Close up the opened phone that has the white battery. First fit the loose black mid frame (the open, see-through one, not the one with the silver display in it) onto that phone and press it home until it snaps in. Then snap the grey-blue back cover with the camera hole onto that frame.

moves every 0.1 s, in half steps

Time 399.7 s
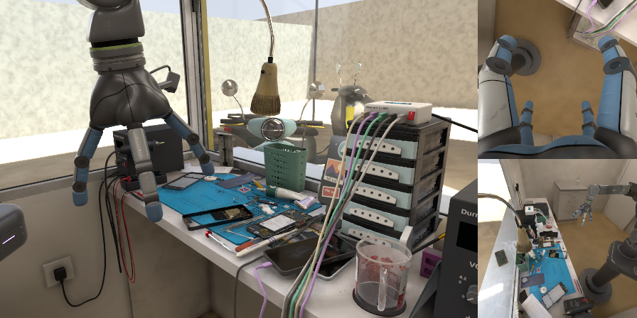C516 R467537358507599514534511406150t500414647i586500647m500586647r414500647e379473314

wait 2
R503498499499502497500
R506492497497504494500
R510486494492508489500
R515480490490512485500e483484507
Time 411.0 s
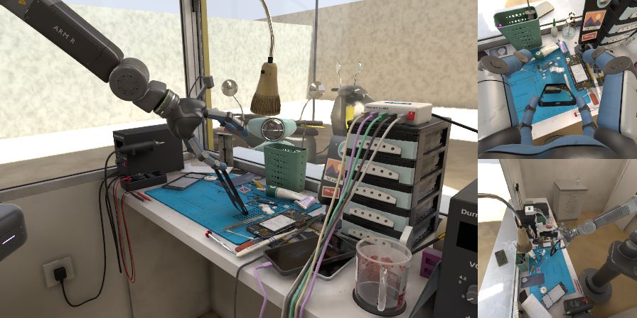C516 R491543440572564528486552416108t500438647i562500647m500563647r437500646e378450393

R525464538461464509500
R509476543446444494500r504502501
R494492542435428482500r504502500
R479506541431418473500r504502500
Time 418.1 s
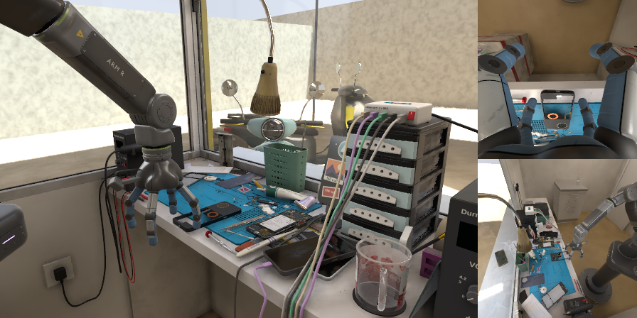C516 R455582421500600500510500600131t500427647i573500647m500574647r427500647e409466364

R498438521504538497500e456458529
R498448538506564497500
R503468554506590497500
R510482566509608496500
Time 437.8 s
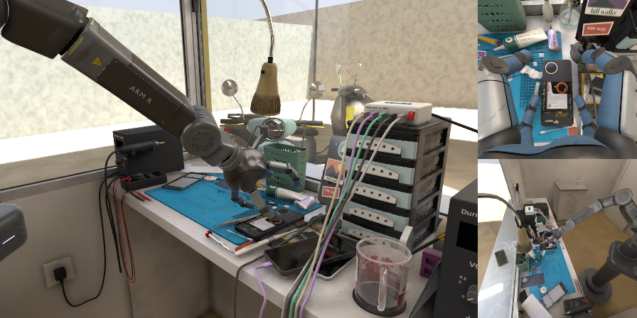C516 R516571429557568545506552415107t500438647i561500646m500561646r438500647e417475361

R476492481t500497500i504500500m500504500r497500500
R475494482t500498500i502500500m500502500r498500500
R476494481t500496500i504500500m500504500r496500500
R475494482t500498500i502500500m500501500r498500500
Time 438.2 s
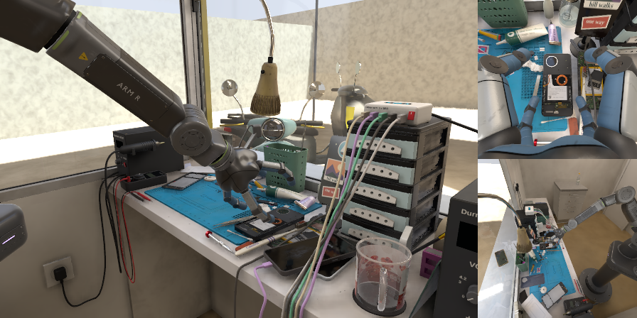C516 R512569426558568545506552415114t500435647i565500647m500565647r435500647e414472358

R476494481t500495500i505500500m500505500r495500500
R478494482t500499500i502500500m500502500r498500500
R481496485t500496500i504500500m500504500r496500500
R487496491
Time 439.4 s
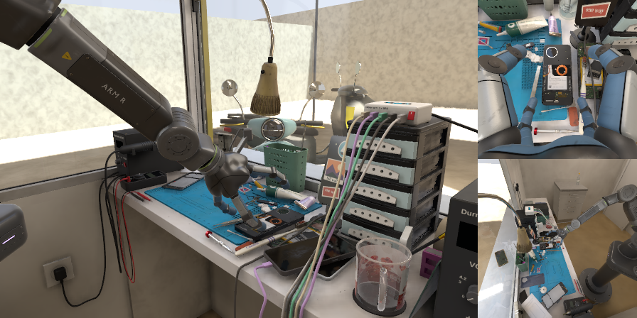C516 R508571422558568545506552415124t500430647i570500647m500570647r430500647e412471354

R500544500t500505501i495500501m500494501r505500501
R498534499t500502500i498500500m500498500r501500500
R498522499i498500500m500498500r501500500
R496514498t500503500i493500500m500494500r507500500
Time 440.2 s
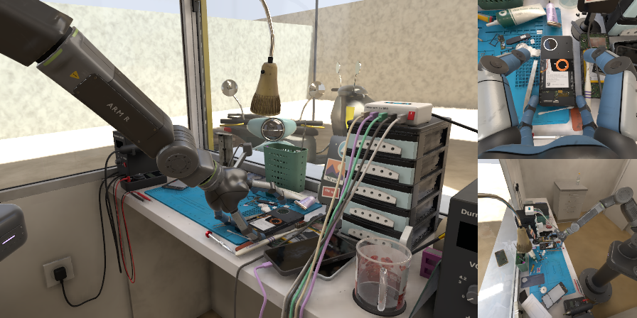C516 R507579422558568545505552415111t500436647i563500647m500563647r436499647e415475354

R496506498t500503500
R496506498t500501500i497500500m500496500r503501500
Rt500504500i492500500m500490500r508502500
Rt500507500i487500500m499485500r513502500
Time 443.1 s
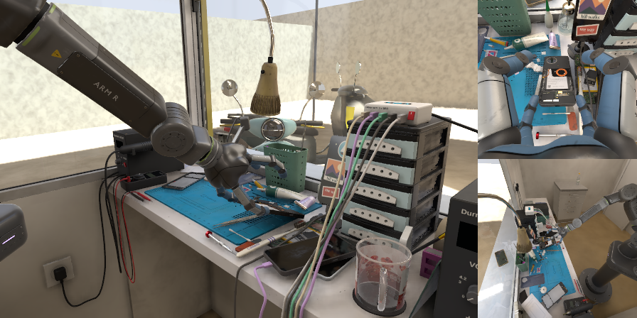C516 R510562424563561549509556418105t500440647i560500647m501561647r439499647e410471350

R549408540498498504500m497491500r507504500
R557406546494500508500r507504500
R560408550489500512500m496491500
R552412552484494509500r508504500e502488582
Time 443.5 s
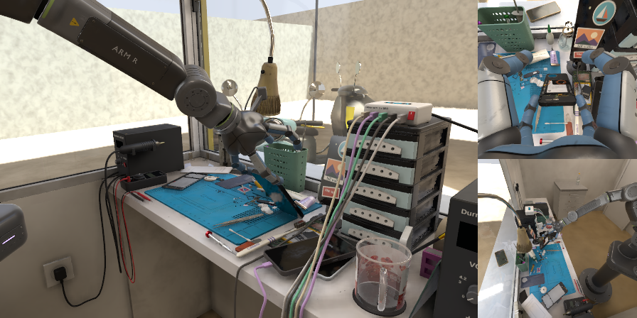C516 R518548431560565547507554416105t500440647i560500647m501561647r439499647e409467360

R536424553476484503500
R506446553465468489500
R479468552454452476500r508505499
R452488552447438463500m495491499
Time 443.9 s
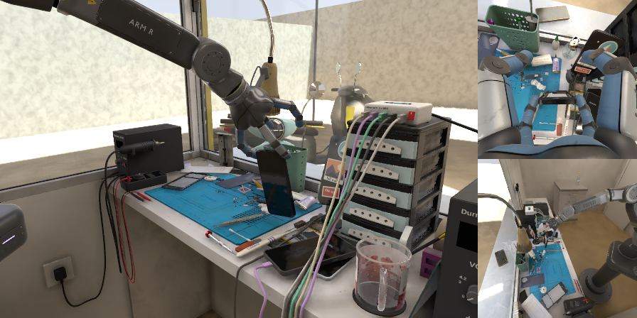C516 R520540438556570544521539411105t500440647i560500647m501561647r439499647e409466369

R436502548442428456500
R427510545441424453500r509505500
R422516540439420452500m494492500
R422518536439420452500
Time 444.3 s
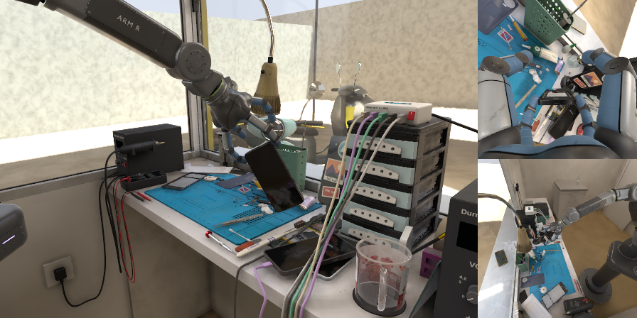C516 R508542446555571544566496425105t500440647i560500647m500560646r438499646e405462370

R422522531439420452500r510506500
R424524523439422452500
R427524518440422450500
R430526513440420450500
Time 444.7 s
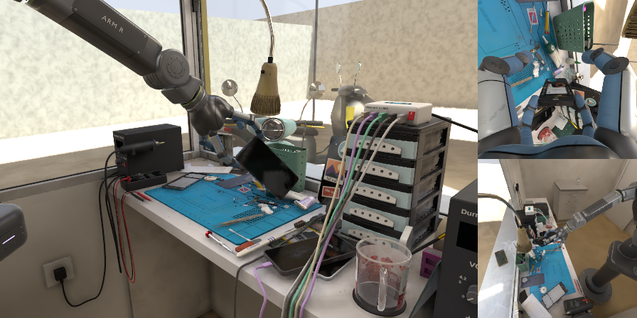C516 R496545450555570545583456466105t500440647i560500647m500561646r438499646e400458371

R434526510438420450500r511507500
R439526504438420451500
R442524503440420450500
R448524495440422450500r511508500
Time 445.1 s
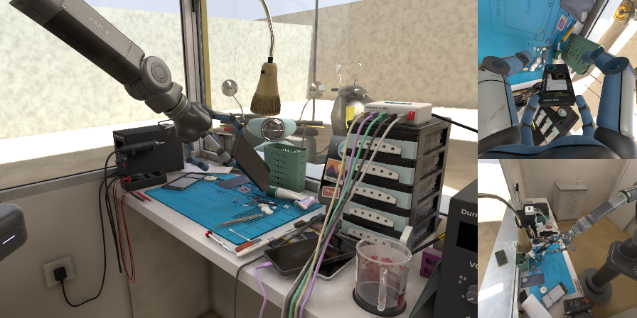C516 R486550451554571545571432520105t500440647i560500647m501560646r439499646e396455372

R453520495440420450500
R458518494440422450500m494491500
R463514494440422450500
R467512494444424452500m493491500
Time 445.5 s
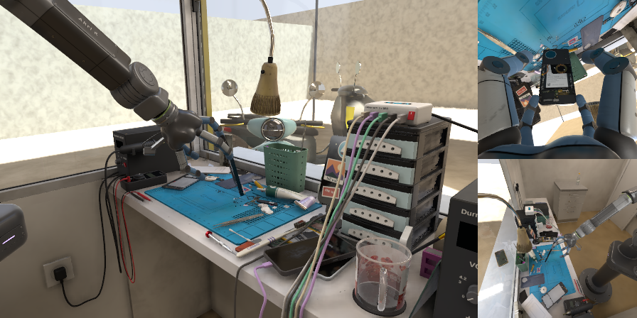C516 R480553450554571546532433566104t500440647i560500647m502560646r440499646e391453374

R474508493447428454500r510509500
R480504494456442463500m492492500
R488500498467456472500
hold
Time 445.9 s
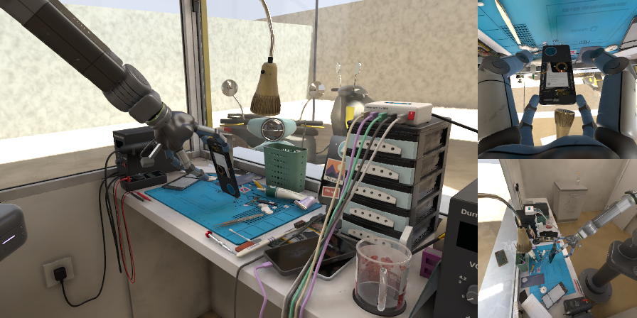C516 R477554449554571546496448585105t500440647i560500647m501561647r440499647e388451375

R496498498491488491500m491491500
Rr510509500
hold
R500498500500500500500m491491500
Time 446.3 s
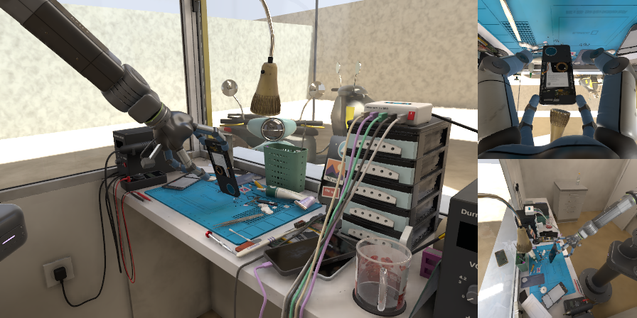C516 R476553449554571546492450586105t500440647i560500647m501561647r440499647e387451376

hold
Rm490490500
Rr510510500
hold
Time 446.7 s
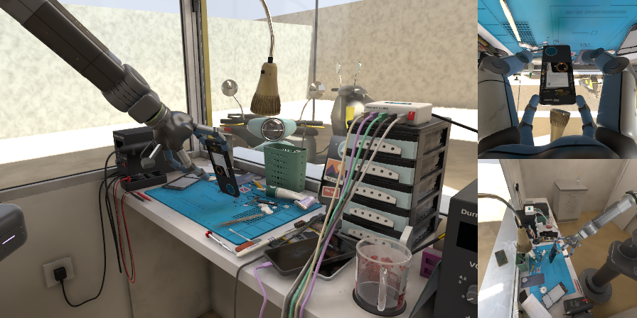C516 R476554449554571546492450586106t500440647i560500647m500562647r439500647e388451376

hold
Rr510509499
Rm491489500
hold
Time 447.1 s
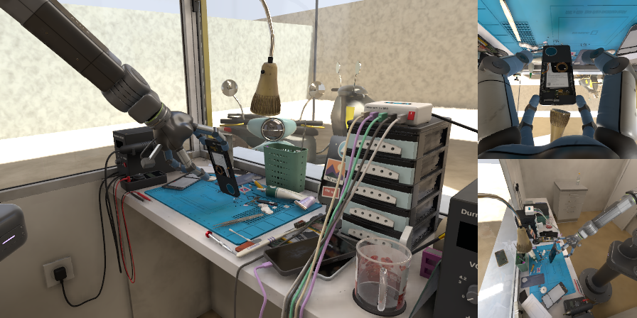C516 R476554449554571546492450586106t500440647i560500647m500562647r439500647e388451376

hold
Rm490488499
hold
R500500500r510510499
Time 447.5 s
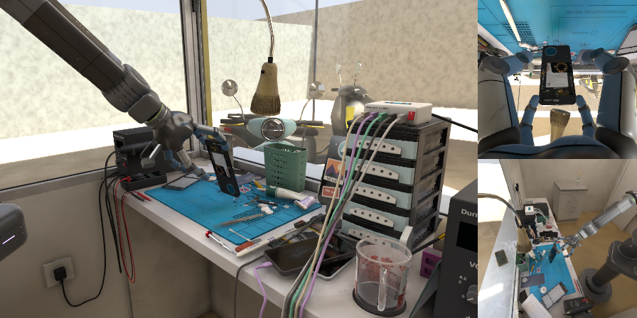C516 R476554449554571546492450586105t500440647i560500647m500561647r439500647e388451376

R496510500499502502500m490488499e490498524
R494512499499504502500e478494547
R493508501500506500500e465492563
R491508500501510498500m490488499e459494564
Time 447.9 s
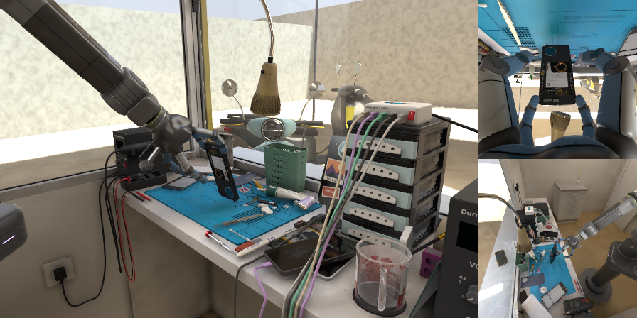C516 R475556449554572545494451587105t500440647i560500647m500561647r438500647e385450382

R487512500501514498500r512510499e459496564
R479518493501516498500e459498560
R467524485501514498500
R457526475501512498500
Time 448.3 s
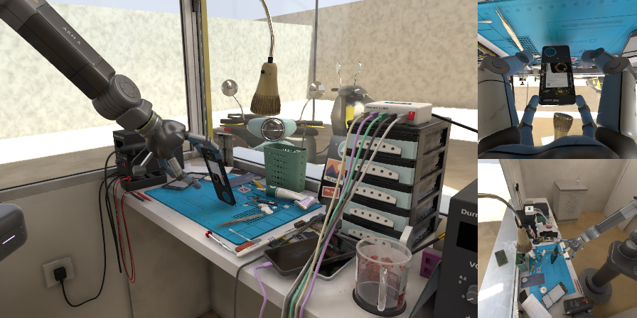C516 R472559448557571541500450587105t500440647i560500647m500561647r439500646e379450391

R445528467
R440530459500504500500r512510499
R438538458496502503500r513510499
R440542459494502508500
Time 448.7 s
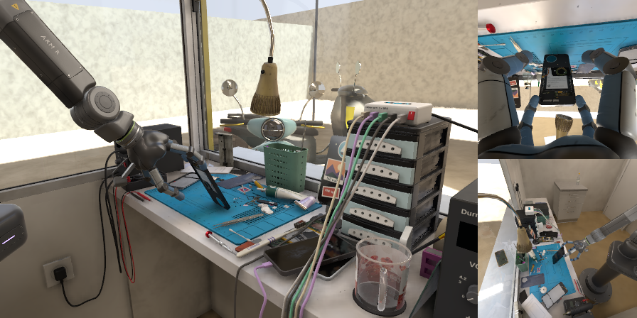C516 R462564442558571539503450587106t500440647i560500647m499562646r438500646e373449394

R444544464489500517500m491487499
R450542467485500524500
R461536475482500525500r514510499
R474528484484500521500
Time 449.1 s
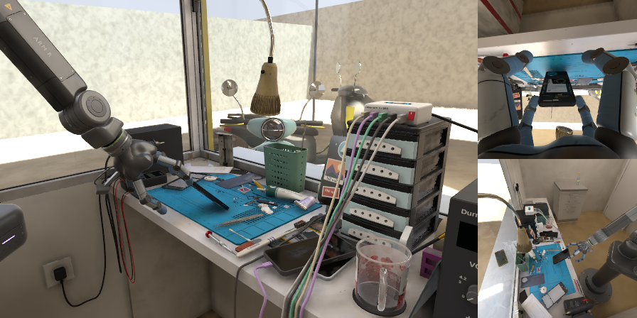C516 R454570436550580534508457590105t500440647i560500647m499561646r438500646e373448390

R486518493486500518500m492486499
R494514495488500514500m492486500
R494512495488500514500r515510499
R495510497491500513500m492486500
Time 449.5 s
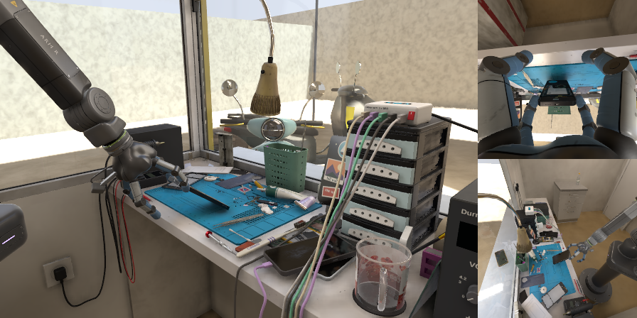C516 R452572435544585529511463592105t500440647i560500647m500561646r438500646e377448384

R495508497491500513500e538508457
R495508497491500513500r516510499
R495508497491500513500
R491514495487500520500
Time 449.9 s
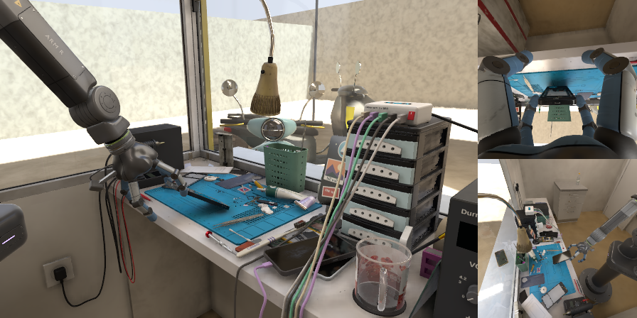C516 R451574434538589525513468594105t500440647i560500647m500561646r439500646e382449378

R487528491478500534500
R483540489472500544500m491486500
R482546491468500549500e592548492
R486546493471500546500e588552504
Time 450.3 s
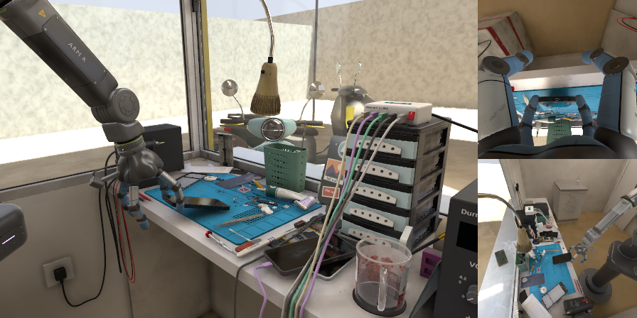C516 R448580432517598511518486597105t500440647i560500647m500561647r439500646e393454375

R490542497476500537500
R496536498481500528500
R498528499488500519500r516511499
R501518498492500511500t500494499i506500499m491491500r510511500
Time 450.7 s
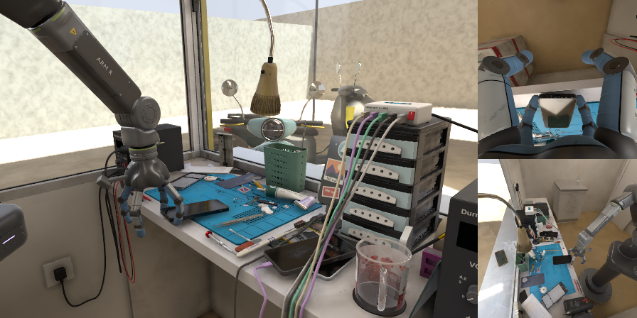C516 R446586431502600501520498598106t500440647i560500647m500561647r440500646e403461377

R500510500t500489499i512500499m490498501r503511501
R500504500t500489500i512500500m490501502r499510502
Rt500493500m492502501r499509501
Rm494501500r500507501
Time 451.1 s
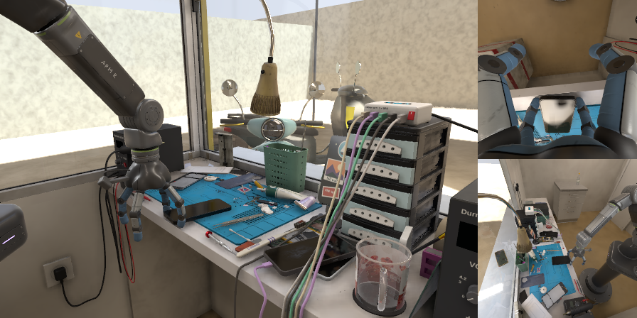C516 R446587431500600500520500598124t500428647i572500647m495568648r433506648e405462377

Rm495500500r500506500
Rm496500500r500502500
Rm497500499r501499500
Rr500498500
Rm499500499r500498500
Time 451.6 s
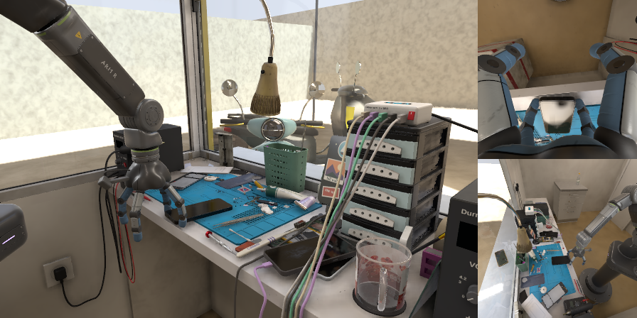C516 R446587431500600500520500598127t500427647i573500647m493570647r429506648e405462377

Rm500501499r500497499
Rm502501500r500500499
Rm506501500r498496499
Rm506502500r498496499
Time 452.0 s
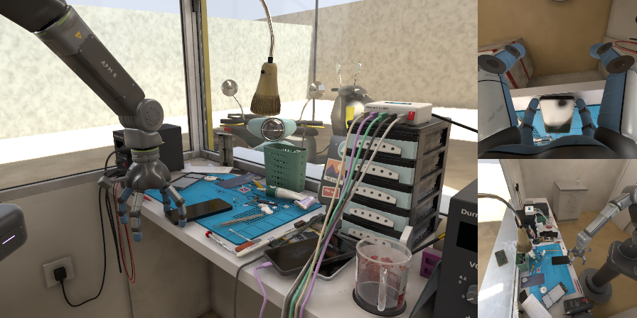C516 R446587431500600500520500598128t500427647i573500647m497572647r429503647e405462377

Rm505501500r498496500
R500494500m502501500
R500484500r499499500
R499466502500502500500t500499500m500501500
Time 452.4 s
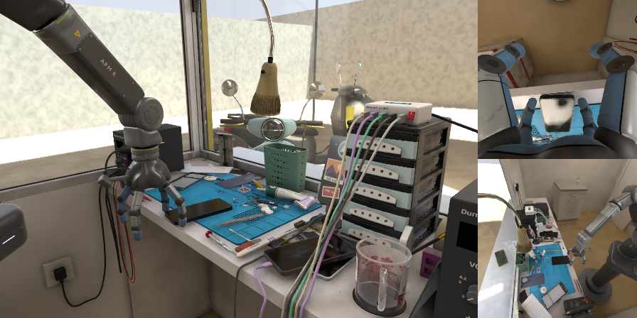C516 R446586431500600500520500598129t500427647i573500647m500573647r427500647e405462377

R500446504500508500500
R499436511501524498500
R499442524504548497500
R499456540505574496500
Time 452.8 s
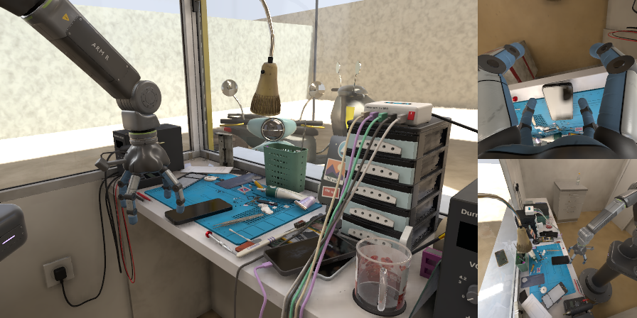C516 R446576433501600501535499594131t500426647i573500647m500573647r427500647e400458377

R503476554507598495500
R512486563510614494500
R521494568512624495500
R530494568515626497500
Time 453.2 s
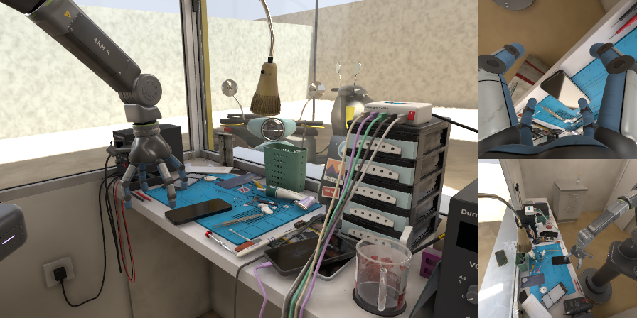C516 R448574443506600504582493557131t500426647i573500647m500573647r427500647e397457383

R538494565515628497500
R547492561517626498500
R556490557519626499500
R563488547521626500500
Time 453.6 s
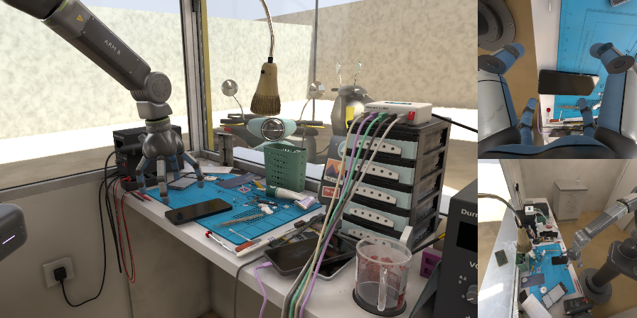C516 R456573453511599507599490491131t500426647i573500647m500573647r427500647e397459391

R567488540522626500500e512518533
R572486531524626501500
R573484520526626502500
R571482510529622501500
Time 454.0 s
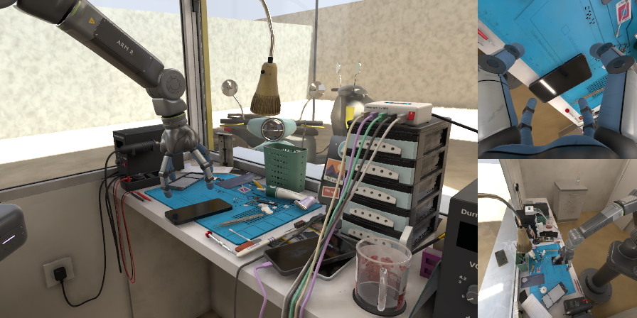C516 R465571457515598510576495435131t500426647i573500647m500573647r427500647e399462397

R565484500533614497500
R551484493541600490500
R535486485548582478500
R518488478555566468500
